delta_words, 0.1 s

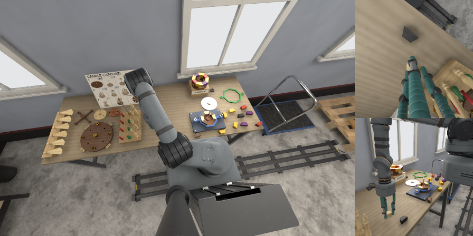R -173 868 373, 0 100 0, -14 0 -99, 38. Base. Camera 938, 0 89 46, 100 0 0

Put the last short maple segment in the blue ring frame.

R right 37 up 17 near 7 ccw 1 tipright 1 close 9 B500500500
